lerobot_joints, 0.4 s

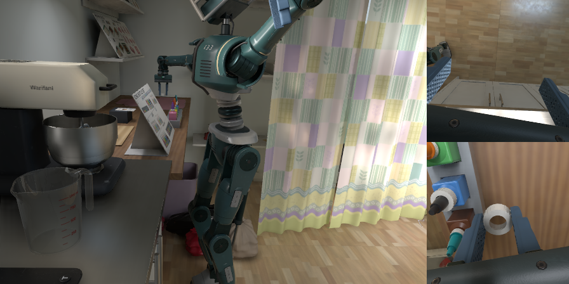R joints 101 112 -103 61 -92 85 -129, 133 -768 1014, 0 0 -100, 98 -20 0, 32. L joints 27 141 -27 80 -63 116 -59, 143 607 1383, -29 13 -95, 42 91 0, 110. Torso joints 495. Base. Camera 533 1240 1321, -34 -89 -30, -94 34 5
{"right_j1.pos": 101.0, "right_j2.pos": 111.5, "right_j3.pos": -103.2, "right_j4.pos": 60.6, "right_j5.pos": -91.8, "right_j6.pos": 85.3, "right_j7.pos": -128.7, "right_grip.pos": 29, "left_j1.pos": 27.0, "left_j2.pos": 141.2, "left_j3.pos": -27.4, "left_j4.pos": 80.1, "left_j5.pos": -63.3, "left_j6.pos": 115.6, "left_j7.pos": -59.1, "left_grip.pos": 100, "t1.pos": 494.7, "forward.pos": 0.0, "left.pos": 0.0, "turn_left.pos": 0.0}

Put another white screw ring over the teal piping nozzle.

{"right_j1.pos": 99.0, "right_j2.pos": 114.6, "right_j3.pos": -99.2, "right_j4.pos": 50.5, "right_j5.pos": -92.1, "right_j6.pos": 86.8, "right_j7.pos": -150.3, "right_grip.pos": 20, "left_j1.pos": 26.6, "left_j2.pos": 141.3, "left_j3.pos": -27.1, "left_j4.pos": 79.6, "left_j5.pos": -63.2, "left_j6.pos": 115.9, "left_j7.pos": -59.4, "left_grip.pos": 100, "t1.pos": 492.4, "forward.pos": 0.0, "left.pos": 0.0, "turn_left.pos": 0.0}
